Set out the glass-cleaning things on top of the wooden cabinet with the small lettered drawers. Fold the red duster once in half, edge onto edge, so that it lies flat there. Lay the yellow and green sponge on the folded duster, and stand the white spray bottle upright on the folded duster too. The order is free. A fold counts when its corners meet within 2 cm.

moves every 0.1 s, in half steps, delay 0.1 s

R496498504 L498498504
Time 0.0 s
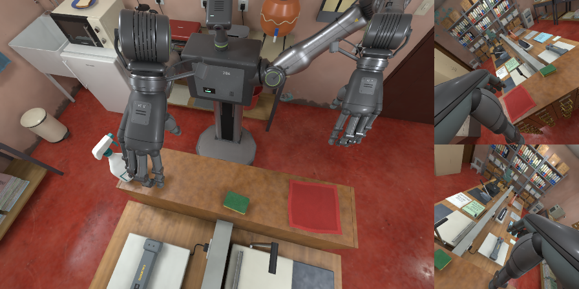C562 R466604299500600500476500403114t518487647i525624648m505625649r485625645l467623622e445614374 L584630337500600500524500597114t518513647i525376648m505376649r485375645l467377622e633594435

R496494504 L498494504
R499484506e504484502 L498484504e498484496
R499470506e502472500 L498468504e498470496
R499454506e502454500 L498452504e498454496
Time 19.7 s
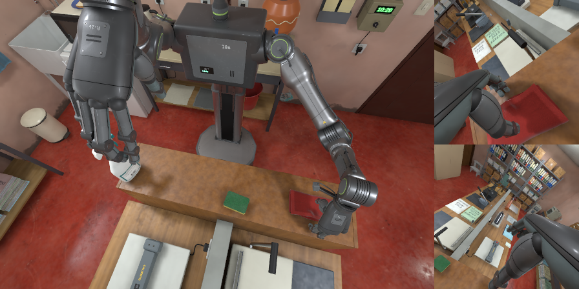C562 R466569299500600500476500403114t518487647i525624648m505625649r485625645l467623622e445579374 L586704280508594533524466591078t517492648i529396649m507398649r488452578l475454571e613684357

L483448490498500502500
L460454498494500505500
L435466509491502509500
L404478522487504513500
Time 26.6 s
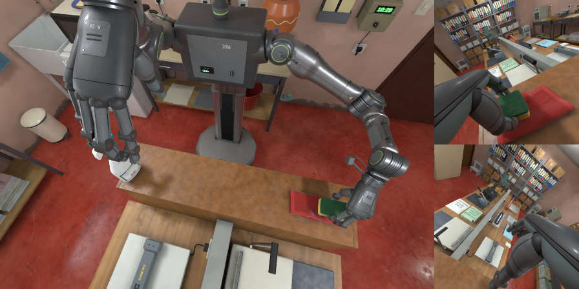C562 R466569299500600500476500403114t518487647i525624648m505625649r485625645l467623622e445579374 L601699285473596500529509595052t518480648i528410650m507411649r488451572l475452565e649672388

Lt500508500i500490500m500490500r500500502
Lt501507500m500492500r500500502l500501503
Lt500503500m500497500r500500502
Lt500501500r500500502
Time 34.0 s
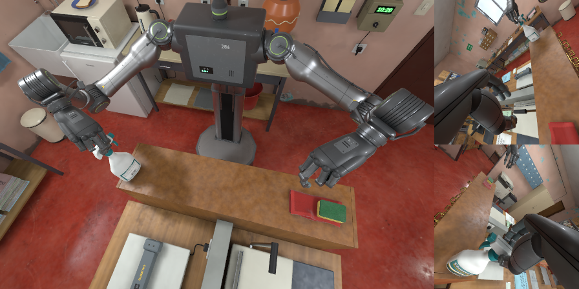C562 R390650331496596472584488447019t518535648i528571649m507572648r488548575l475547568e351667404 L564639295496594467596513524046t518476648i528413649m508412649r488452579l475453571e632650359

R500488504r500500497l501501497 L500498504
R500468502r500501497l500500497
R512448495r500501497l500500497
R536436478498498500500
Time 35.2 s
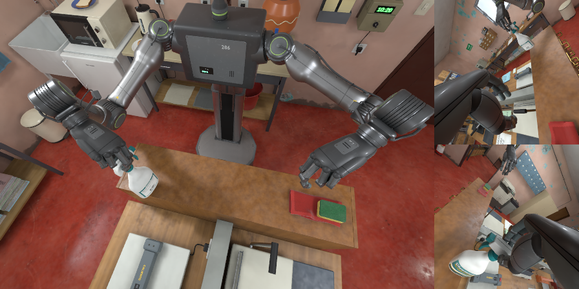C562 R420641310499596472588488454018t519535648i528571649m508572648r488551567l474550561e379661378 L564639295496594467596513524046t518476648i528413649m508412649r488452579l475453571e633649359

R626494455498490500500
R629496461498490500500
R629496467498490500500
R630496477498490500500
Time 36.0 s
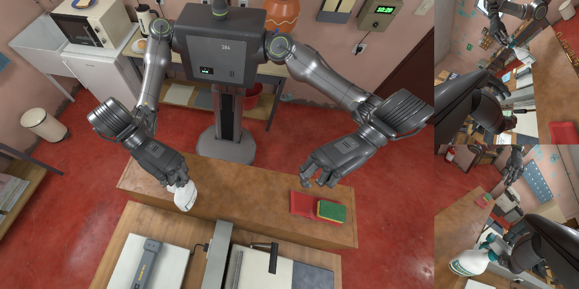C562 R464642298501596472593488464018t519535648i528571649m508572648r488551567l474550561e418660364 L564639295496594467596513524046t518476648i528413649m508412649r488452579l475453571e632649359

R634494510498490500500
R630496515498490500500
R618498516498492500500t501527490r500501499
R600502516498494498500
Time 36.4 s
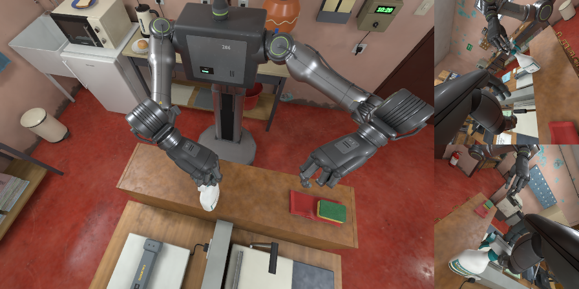C562 R487643299502596472594489469018t519535648i528571649m508572648r488551567l474550561e436660363 L565639295496594467596513524046t518476648i528413649m508412649r488452579l475453571e632649359

R576506514498494498500
R551518511
R529526509
R511530507
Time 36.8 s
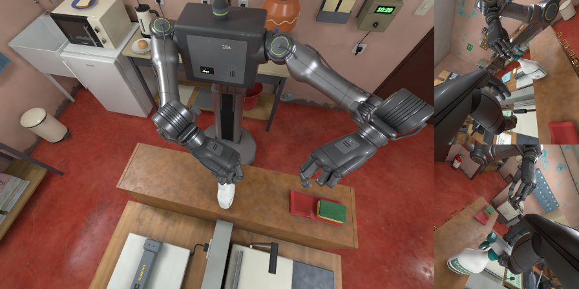C562 R500646300504596471595488472018t519535648i528571649m508572648r488552566l474550560e449662365 L565639295496594467596513524046t518476648i528413649m508412649r488452579l475453571e632649359

R503524508
R499514506
hold
R499498506
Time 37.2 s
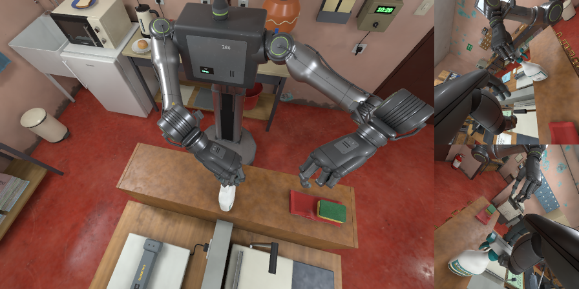C562 R501650300504596471595488472018t518535648i528571649m508572648r488552566l474550560e450665366 L564639295496594467596513524046t518476648i528413649m508412649r488452579l475453571e632649359

hold
hold
R496498504t501522493i498488495m499491496
R494502505t500508498i499495499m500496499
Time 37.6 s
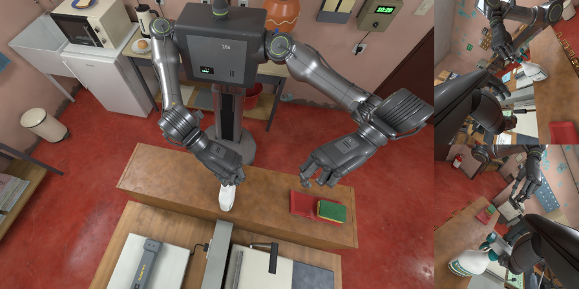C562 R501650300504596471595488472018t518535648i528571649m508572648r488552566l474550560e450665366 L565639295496594467596513524046t518476648i528413649m508412649r488452579l475453571e632649359

R493502507t500499500i500501500m501500500
R493502507m500501500
Ri500501500
R494498505t501500500i500501500m500501500
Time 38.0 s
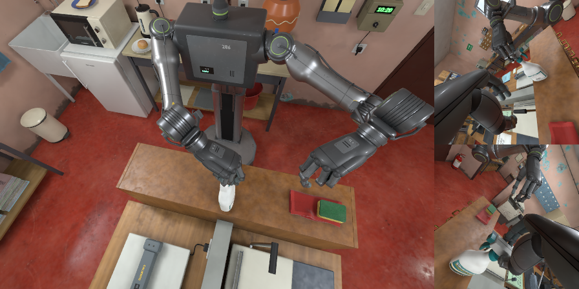C562 R500650301504596471595488472022t517533648i528572649m508573649r488552566l474550560e450666366 L564639296496594467596513524046t518476648i528413649m508412649r488452579l475453571e632649359

R495478511t501498500i500503500m500503500
R496454517t501494500i500508500m500507500r500499502l500499502
R494432523t500492500i500511500m500510500r500496504l501497504
R487424525t500491500i500512500m500511500r500499505l501498506 L495496507
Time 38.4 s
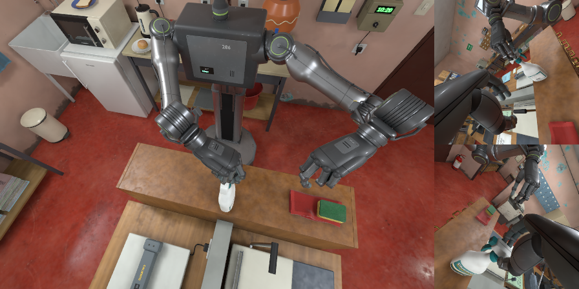C562 R500646302504596471595488472032t518529648i528578650m508580649r488551568l474549562e449664366 L565639295496594467596513524046t518476648i528413649m508412649r488452579l475453571e632650359

R462432524496498498500t500491500i500511499m499511500r500499504l501499503 L479496510498504500500
R432444519494498499500t500490500i500510500m499510500l500500502 L457494514496510498500
R395460513490498499500t500494500r500500502l500500502 L424492522492518499500
R370472509488496499500t500498500r500500502 L396488527490526499500
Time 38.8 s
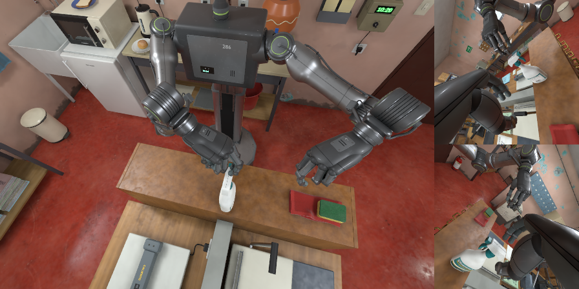C562 R493636305504595469595487473058t518517648i529593649m507593649r488549573l474547566e443657363 L561639297495594466597513520046t518476648i528413649m508412649r488452579l475453571e630650357

R356480509486496499500r500500502l501500502 L375488533488530499500
R353482513484496500500r500500502l501500502 L367486536486534499500
R355482517484496500500r500500502 L365486538486534501500
R357482521484494502500r500500502l500500502 L367486538486534501500
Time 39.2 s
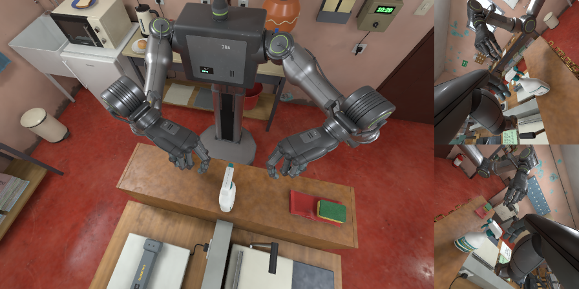C562 R470632306506592460596484476060t518517648i529594650m507595649r488549575l475547569e424658363 L540637301489591461599513502046t518476648i528413649m508412649r488452579l475453571e617655347

R358482523484494502500r500500502 L367486540486534501500
R356482525484496502500r500499502 L367488538486534501500
R358484527484496502500 L377488535488532501500
R364484528486496501500 L393490531490528499500
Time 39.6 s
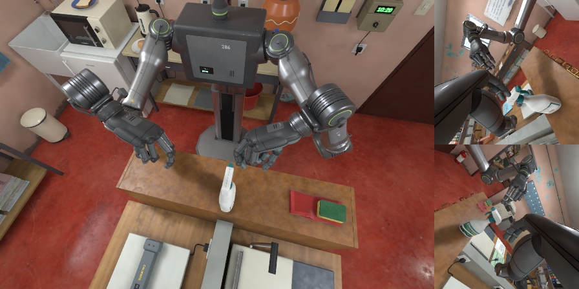C562 R446629308506587452597482481060t518517648i529594650m507595649r488548578l474547570e401658367 L518635306480588457597513482046t518476648i528413649m508412649r488452579l475453571e595660338

R388488525488496503500 L420490524492520501500
R416488523490496503500 L449494517494514501500
R453492515 L475496511
hold
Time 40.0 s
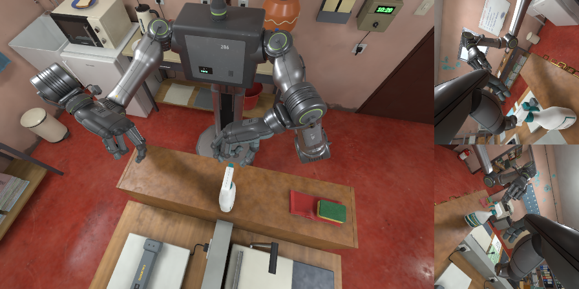C562 R427627312507584446597482485060t518517648i529594650m507595649r488548578l474547570e382657375 L504634310475586455595512470046t518476648i528413649m508412649r488452579l475453571e579662334

L502498502
hold
hold
hold
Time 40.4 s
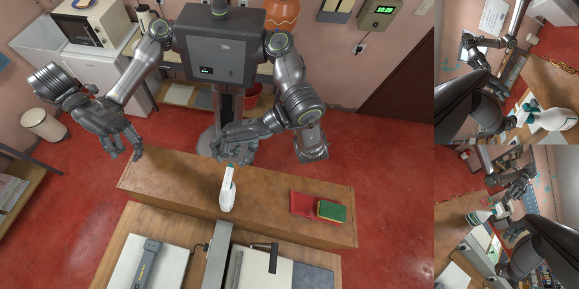C562 R427627312506584446597483485060t518517648i529594650m507595649r488548578l474547570e379657377 L504634310474586455594512469046t518476648i528413649m508412649r488452579l475453571e577662333

R498498504
L500500502
L497512492500496500500
L494526481502490500500
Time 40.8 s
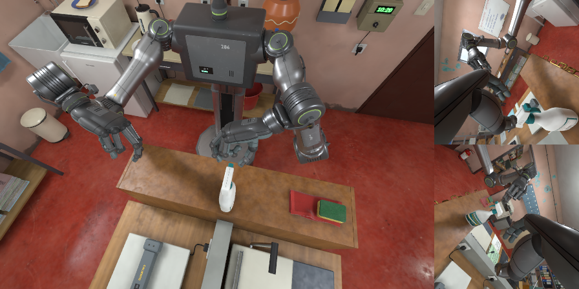C562 R426627312506584446597483485060t518517648i529594650m507595649r488548578l474547570e379657377 L504634310474586455594512469046t518476648i528413649m508412649r488452579l475453571e577662333

L491542471502488500500
L486552465500490500500
L484558465
L485558469500496500500t500499500i500502500m500502500
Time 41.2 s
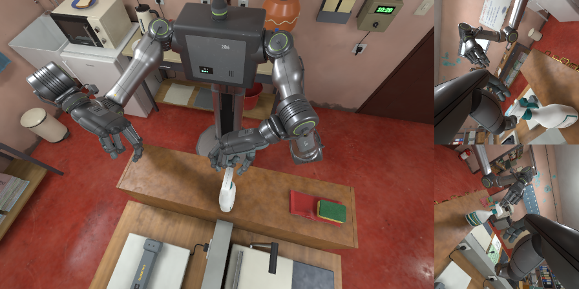C562 R426627312506584446597483485060t518517648i529594650m507595649r488548578l474547570e379657377 L502641304477586455596512475046t518476648i528413649m508412649r488452579l475453571e575667335

L487550475t500496500i500505500m500505500
L490538481m500505500
L495522490t500496500i500505500m500505500
L498510496t500497500i500505500m500505500
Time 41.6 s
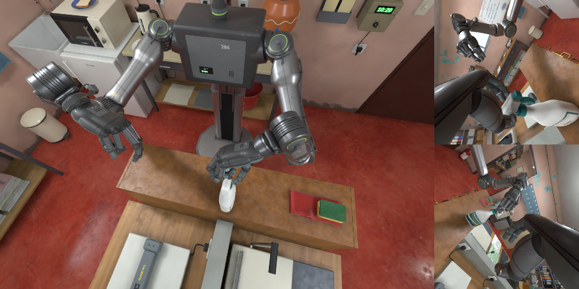C562 R426627312506584446597483485060t518517648i529594650m507595649r488548578l474547570e379657377 L500650300478586455596512476038t518473648i528417649m508417649r488452579l475453571e572675337

Lt500497500i500505500m500505500
Lt500497500i500505500m500505500
Lt500497500i500505500m500505500
Lt500496500i500505500m500505500
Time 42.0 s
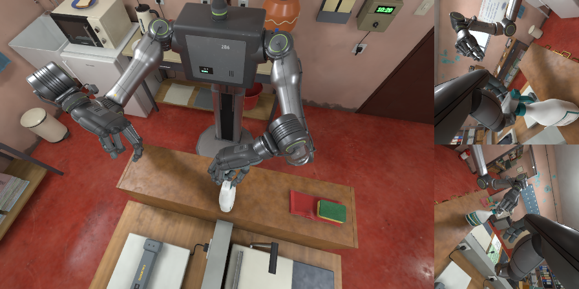C562 R426627312506584446597483485060t518517648i529594650m507595649r488548578l474547570e379657377 L500651299478586455596512476028t518470648i528424649m508424649r488452579l475453571e571676337

Lt500501500i500505500m500505500
Li500505500m500505500
Li500505500m500505500
Li500505500m500500499
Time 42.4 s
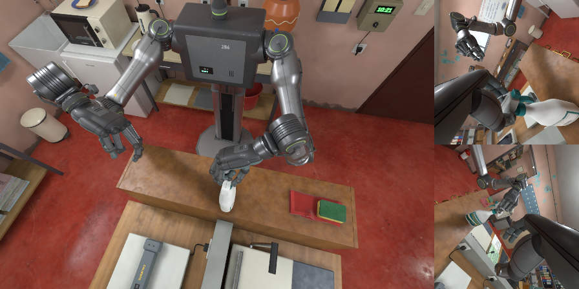C562 R426627312506584446597483485060t518517648i529594650m507595649r488548578l474547570e379657377 L500651299478586455596512476023t518471648i528431649m508430650r488452579l475453571e571676337

Li500506499
Lt500492499i500503499m500504499r500500499
Lt501481496i498507497m499510497r500500497l500500497
Lt502472492i497511495m499513495r500500496
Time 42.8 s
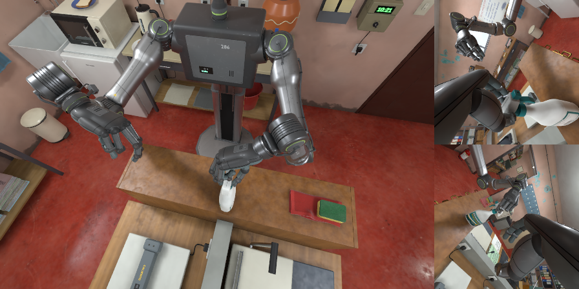C562 R426627312506584446597483485060t518517648i529594650m507595649r488548578l474547570e379657377 L500650299478586455596512476021t518470648i529433650m508431649r488452578l475453571e571676337

Lt503471491i497513495m499513494r500500496l501500497
Lt503471491i498515495m499515494r500500497l501499497
L502498502i498515494r500500497l501499497
Lm499515493r500500497l500499497
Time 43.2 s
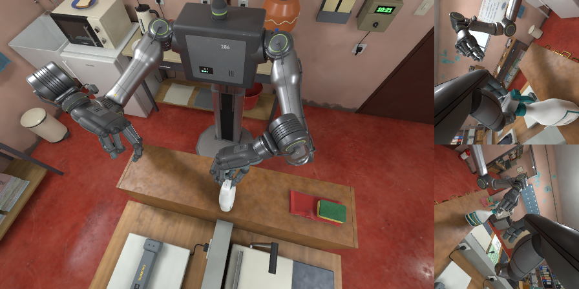C562 R426627312506584446597483485060t518517648i529594650m507595649r488548578l474547570e379657377 L500650299478586455596512476018t518468648i529433650m507432649r489452573l475453566e571676337

L502500500r500499497l500500497
Lm499514493r500499497l500499497
hold
Li496513495r499499498l500499498
hold
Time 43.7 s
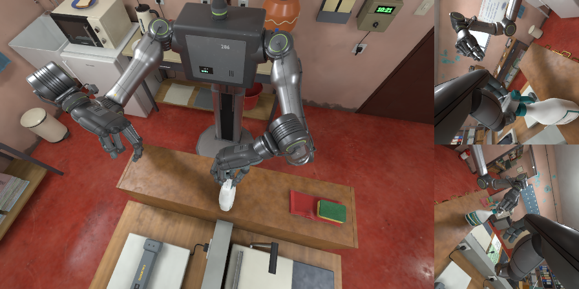C562 R426627312506584446597483485060t518517648i529594650m507595649r488548578l474547570e379657377 L500650299478586454596512476018t518469648i529434649m508432649r489451569l475451562e571676337

L500488502
L500468502t503470490r500498499l500499499
L514446501498498500500
L536428502498492500500
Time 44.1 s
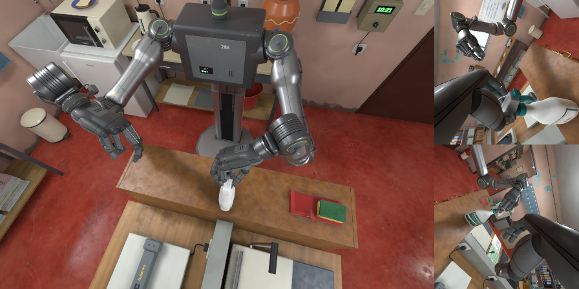C562 R426627312506584446597483485060t518517648i529594650m507595649r488548578l474547570e379657377 L500649298478586455596512476018t519469648i527433650m508432649r488450567l474450561e571675337

L571430505498486500500
L601452502498478500500
L623474500500474500500t500471491i498515494r500499499
L632490495500472500500
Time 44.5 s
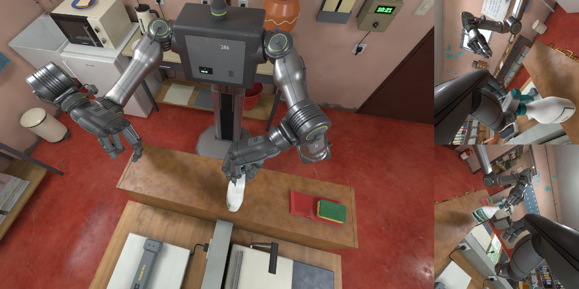C562 R426627312507584446597483485060t518517648i529594650m507595649r488548578l474547570e379657377 L512640298482586452598512485018t520469648i527432650m508433649r488449567l474450560e581666335

L634496492500472500500
L630496493500472500500
L628494495500472500500
L628494497500472500500t499470490i497514494
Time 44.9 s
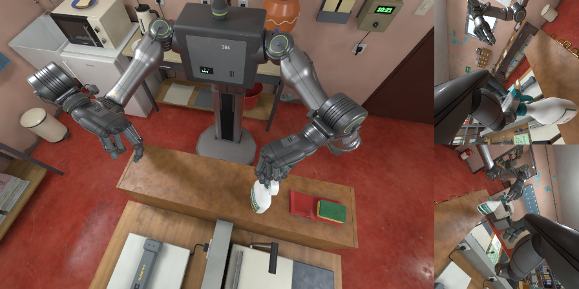C562 R427627312506584446597483485060t518517648i529594650m507595649r488548578l474547570e379657377 L535640296490586450599512501018t520469648i529433650m508433649r488448566l474450560e606662343

L628494497500472498500
L630494497498472498500
L626494495500472498500
L620494496500474498500
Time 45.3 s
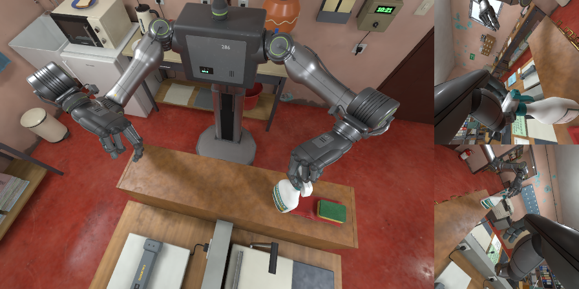C562 R427627312506584446597483485060t518517648i529594650m507595649r488548578l474547570e379657377 L557640294498586449598512517018t519469648i528433649m508432649r488448566l474450560e628655356

L600498498500478500500
L578506498498482500500
L552518501498488500500
L528530503
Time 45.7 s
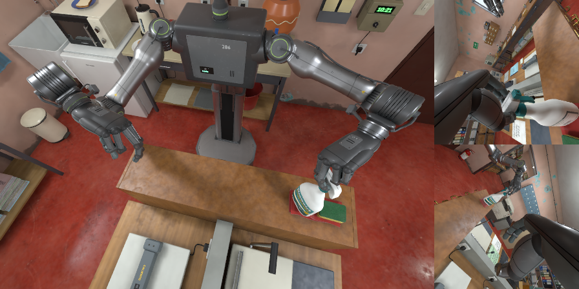C562 R427627312506584446597483485060t518517648i529594650m507595649r488548578l474547570e379657377 L574641293504586449595512529018t518469648i528433649m508432649r488448566l474450560e644647371

L513536505500496498500
L503534506
L501526506
hold
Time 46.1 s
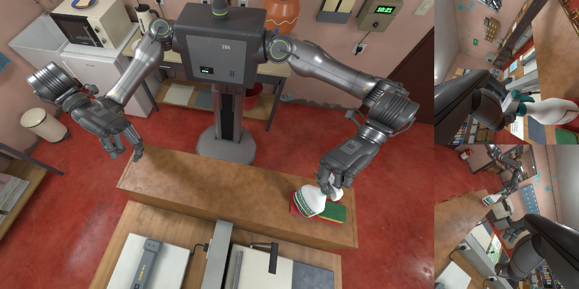C562 R427627312506584446597483485060t518517648i529594650m507595649r488548578l474547570e379657377 L577648292506586449594512531018t518469648i528433649m508432649r488448566l474450560e648647377

hold
hold
hold
hold
